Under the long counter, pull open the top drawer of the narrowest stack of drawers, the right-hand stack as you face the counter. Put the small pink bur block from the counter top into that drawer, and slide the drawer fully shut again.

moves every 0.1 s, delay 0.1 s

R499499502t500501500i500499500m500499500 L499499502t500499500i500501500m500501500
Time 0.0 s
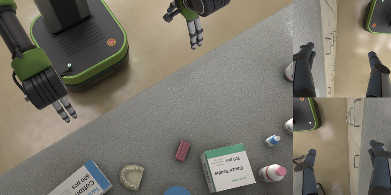C571 R438708324500600500553500415126t500425646i512574647m488574647e404622378 L531709382500600500447500585126t500575645i512426647m488426647e497622436

R500499501499500500500t500509500i500491500m500491500 L500497499499499499500t500491500i500509500m500509500
R502500501498500499500t500512500i500488500m500488500 L502494494498497497500t500488500i500512500m500512500
R505500500494499498500t500511499i500489499m500489499 L506488484496493494500t500489500i500511500m500511500
R509501499491499496500t500510499i500490499m500490499 L509482472493489491500t500489500i500511500m500511500
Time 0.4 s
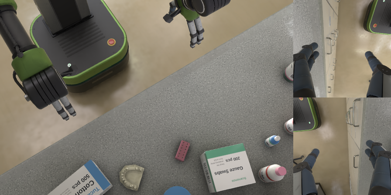C571 R438709323500600499553499415111t500435646i512563647m488563647e404622378 L532708381502600499446502584112t500565646i512436647m488436647e497622436

R512501498487499495500t500511500i500489500m500489500 L512472460489483489500t500489500i500511500m500511500
R515501498484499493500t500512500i500488500m500488500 L512463451486478489500t500489500i500511500m500511500
R517499500482499492500t500512500i500488500m500488500 L508454446484473491500t500497500i500502500m500502500
R518495501481498491500t500512500i500488500m500488500 L503448445482471494500t500486500i500511500m500511500
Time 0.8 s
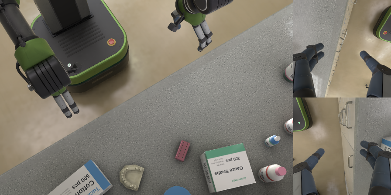C571 R442709322506599485554484417084t500449645i512550647m488550647e402628384 L536699368514598489432518571086t500552646i512449647m488449647e497621434

R518491502481499491500t500512500i500488500m500488500 L497443446481469499500t500498500i500501500m500501500
R517487504481499490500t500512500i500488500m500488500 L493440449480469503500t500486499i500512500m500512500
R516483506481499490500t500512500i500488500m500488500 L489439451479469506500t500503500i500499500m500499500
R514479508481499489500t500512500i500488500m500488500 L486439452479469508500
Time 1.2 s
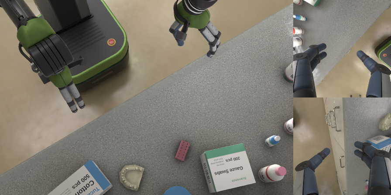C571 R449707322515592465552462423055t500463646i512536647m488536647e398636395 L535681350522595476413530539070t500543646i512456647m488456647e496619432

R513475510481499489500t500502500i500499500m500499500 L485440451479470508500t500506500
R511471511482499488500t500510498i500493499m500493499 L486440450479470507500
R509467514482499488500t500504500i500496500m500496500 L489441448480469505500
R507464515483499487500t500505500i500495500m500495500 L492442447481469503500
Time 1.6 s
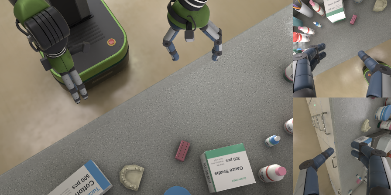C571 R453698324526581447547442434037t500473645i512528646m488528646e391642407 L531662333525589463404527501078t500548646i512453647m488453647e494619431

R506460518483499487500t500503500i500497500m500497500 L494443445481468501500
R504457519483499487500t500515495i500488497m500488497 L496443444482468500500
R502454521483499487500t500501500i500499500m500499500 L496444443482468499500
R499452522484499486500t500496502 L497444443482468498500
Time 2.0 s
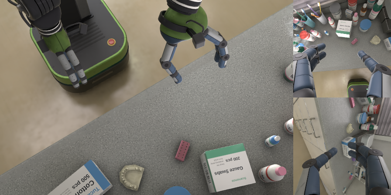C571 R456685329537565434539424447019t500483643i512519645m488519645e384647418 L529644315538582457410521462079t500548646i512453647m488453647e491614425

R498452522485499486500t500492503 L497445444483469498500
R496454522487499487500 L497447446483470498500
R495459519489500489500 L497453453485474498500
R495465517491500491500 L497463463488480498500
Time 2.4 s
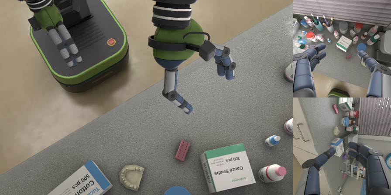C571 R455670336545548425527412461030t500476646i512523646m488523646e375649428 L529627297553574459429512431079t500548646i512453647m488453647e487602415

R496473513493500493500 L498473475492486498500
R498481510495499495500 L500483485495491499500
R499488507 L500490493497495499500
L500495498
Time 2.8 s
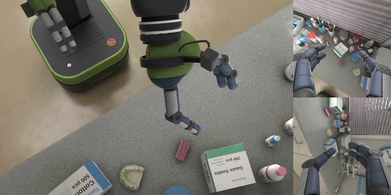C571 R454662339549538422521408467031t500476646i512523646m488523646e370649433 L528619288560570462441506419079t500548646i512453647m488453647e484590408

hold
hold
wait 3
L500498503
R500499502 L500498504
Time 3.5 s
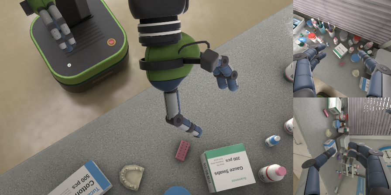C571 R454661340549538422520407468031t500476646i512523646m488523646e369649433 L528618287561569462442506419079t500548646i512453647m488453647e483588407

hold
L500499504
R499499502
hold
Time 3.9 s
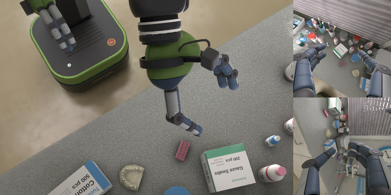C571 R454660340549538422520407468031t500476646i512523646m488523646e369649433 L528618288561569462442506419079t500548646i512453647m488453647e483589407

hold
hold
R500501501 L500500502
R500503501e501504499 L500503502e501501499
R500508502e501509499 L500507502e501505499
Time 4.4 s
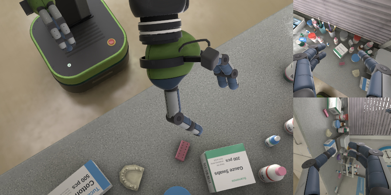C571 R454661340549538422520407468031t500476646i512523646m488523646e369649434 L528618288561569462442506419079t500548646i512453647m488453647e483589407

R500512502e501514499 L499512502e501511499
R500517501e501518499 L499516502e501515499
R500521501e502522499 L499520502e500519499
R500525501e501525499 L500525502e501522499
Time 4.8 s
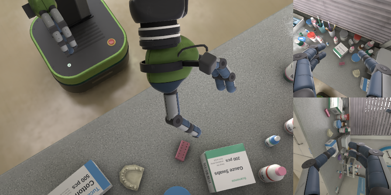C571 R454665340549538422520407468031t500476646i512523646m488523646e369653434 L528622288561569462442506419079t500548646i512453647m488453647e483593407

R500529501e501527500 L500530502e501525499
R500532501e500528500 L500532502e501526499
R500532501e500528500 L500531502e501526499
R500529501e501528499 L500529502e501525499
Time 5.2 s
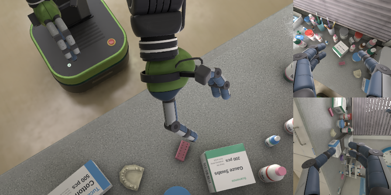C571 R454675340549538422520407468031t500476646i512523646m488523646e369661434 L528632288561569462442506419079t500548646i512453647m488453647e483601407

R500528502e501528499 L499528502e501525499
R500528502e501528499 L499528502e501525499
R500527502e501528499 L499526502e501525499
R500527501e501528499 L500526502e501525499
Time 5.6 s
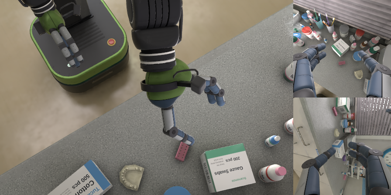C571 R454684340549538422520407468031t500476646i512523646m488523646e368670434 L528642288561569462442506419079t500548646i512453647m488453647e483611407

R500527501e501528499 L500527502e501525499
R500527501e501528499 L500526502e501525499
R500526501e501528499 L500526502e501525499
R500527501e501528499 L500527502e501525499
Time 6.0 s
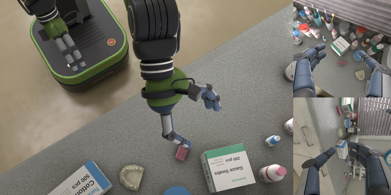C571 R454693340549538422520407468031t500476646i512523646m488523646e368679434 L528650288561569462442506419079t500548646i512453647m488453647e483619407

R500527501e501528499 L500527502e501525499
R500527501e501528499 L499526502e501525499
R500526501e501528499 L499526502e500525499
R500527501e501528499 L499527502e500525499
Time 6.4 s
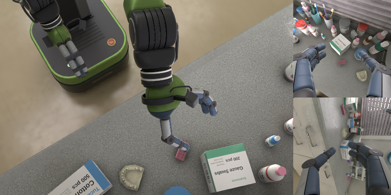C571 R454702340549538422520407468031t500476646i512523646m488523646e368688434 L528659288561569462442506419079t500548646i512453647m488453647e483628407

R500527501e501528499 L500527502e501525499
R500527501e501528499 L500527502e501525499
R500526501e501528499 L500526502e501525499
R500528501e501528499 L500527502e501525499
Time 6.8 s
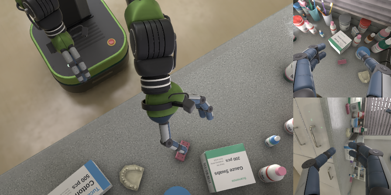C571 R454711340549538422520407468031t500476646i512523646m488523646e369697434 L528668288561569462442506419079t500548646i512453647m488453647e483637407

R500527501e501528499 L500527502e501525499
R499527501e501528499 L500526502e501525499
R499527501e501528499 L500527502e500525499
R499526501e501528499 L499525502e500525499
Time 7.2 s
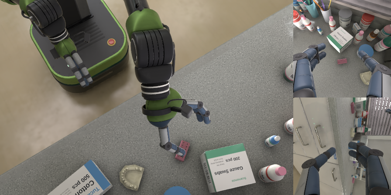C571 R454720340549538422520407468031t500476646i512523646m488523646e369706434 L528677288561569462442506419079t500548646i512453647m488453647e483646407

R500527501e501528499 L499526502e500525499
R500527501e501528499 L499526502e500525499
R500527501e501528499 L500527501e501525499
R500528501e501528499 L500528501e501525499
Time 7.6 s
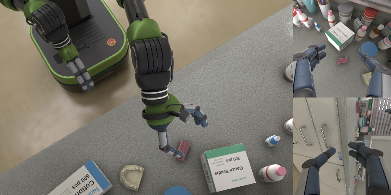C571 R454729340549538422520407468031t500476646i512523646m488523646e369715434 L528686288561569462442506419079t500548646i512453647m488453647e483655407

R500527501e501528499 L500527501e501525499
R500527501e501528499 L500527502e501526499
R500527501e501528499 L500527502e500526499
R500527501e501528499 L500527502e500526499
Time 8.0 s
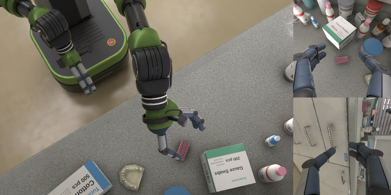C571 R454739340549538422520407468031t500476646i512523646m488523646e369726434 L528696288561569462442506419079t500548646i512453647m488453647e483666407

R500527501e501528499 L500527502e500526499
R500526501e501528499 L499526502e500525499
R500525501e501528499 L499524502e500525499
R500521501e502528498 L499521502e500524499
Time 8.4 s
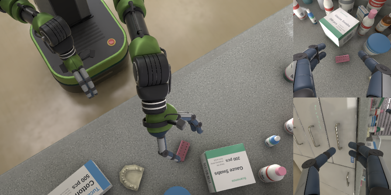C571 R454747340549538422520407468031t500476646i512523646m488523646e369733434 L528704288561569462442506419079t500548646i512453647m488453647e483673407

R500517501e502524498 L500517501e501520499
R500512501e502518499 L500512501e501514499
R500508501 L500507501
hold
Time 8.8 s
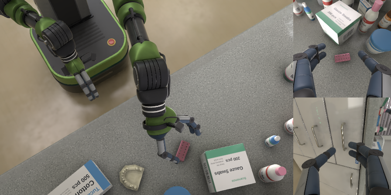C571 R454752340549538422520407468031t500476646i512523646m488523646e369741433 L528709288561569462442506419079t500548646i512453647m488453647e483681407

hold
hold
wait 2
R502502497499500499500 L500503502
R505504492498500498500 L500508501
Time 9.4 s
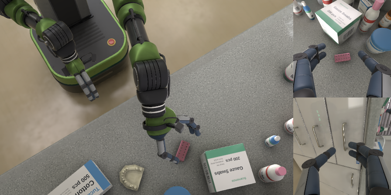C571 R454753340549538422520407468031t500476646i512523646m488523646e369742433 L528710288561569462442506419079t500548646i512453647m488453647e483681407

R511508481495500497500 L500516501500499500500
R517512472493501496500 L500524500
R522514465493501495500 L500530499
R523515462494500495500 L500533499499499501500
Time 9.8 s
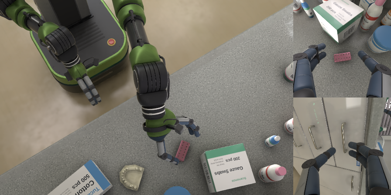C571 R457755335550533420518406472031t500476646i512523646m488523646e371742432 L528714288561569462443506418079t500548646i512453647m488453647e483681407

R521513465495500497500 L500530500
R518510470 L500525501
R514507479498500499500 L500517502500500500500
R509504486 L500511502
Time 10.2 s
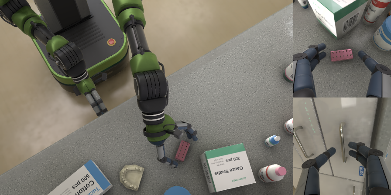C571 R464760323551526418514404478031t500476646i512523646m488523646e377741425 L528725287561570462444505418079t500548646i512453647m488453647e483680407

R505502493
R502500497
L499501503
hold
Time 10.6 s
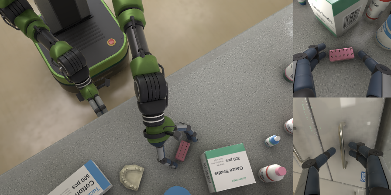C571 R466761319551525418513403478031t500476646i512523646m488523646e380740423 L528727287561569462443505418079t500548646i512453647m488452647e483678406

hold
hold
Rt500506499i500496500m500496500 Lt500492500i500507500m500508500
Lt500489500i500511500m500511500
Rt500505500i500496500m500496500 Lt500489500i500511500m500511500
